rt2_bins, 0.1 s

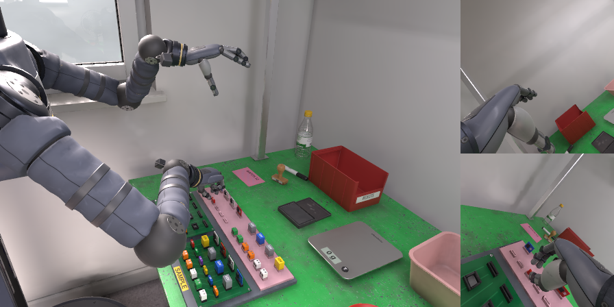R 535 -16 810, 28 10 -95, 87 39 30, 13, tips 15 33 124, 23 61 126, 6 61 125, -10 40 66, -21 40 59. L 587 -26 1191, 64 -18 -74, -72 20 -67, 96, tips 15 12 123, 21 -106 124, 4 -106 125, -13 -107 122, -28 -104 102. Base. Camera 164 -823 1421, 42 78 -46, 89 -46 3

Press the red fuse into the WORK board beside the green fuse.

0 128 128 128 122 130 121 216 128 128 128 128 128 128 128 128 128 128 128 128 128 128 128 128 128 128 128 128 128 0 128 128 128 128 128 128 128 128 128 128 128 128 128 128 128 128 128 128
